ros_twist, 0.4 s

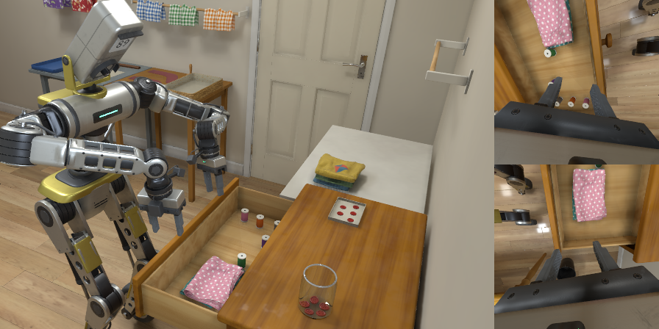R 482 -165 963, 5 12 -99, 96 26 9, 60. L 422 147 908, 23 -8 -97, -91 34 -25, 54. Base. Camera 1096 -859 1644, -43 78 -46, 86 51 5

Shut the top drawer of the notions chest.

right_twist: {linear: {x: -0.002, y: -0.004, z: -0.002}, angular: {x: 0.00, y: 0.00, z: 0.00}}
right_gripper: {position: 0.060}
left_twist: {linear: {x: 0.000, y: -0.001, z: 0.000}, angular: {x: 0.00, y: 0.00, z: 0.00}}
left_gripper: {position: 0.054}
cmd_vel: {linear: {x: -0.017, y: -0.003}, angular: {z: 0.036}}
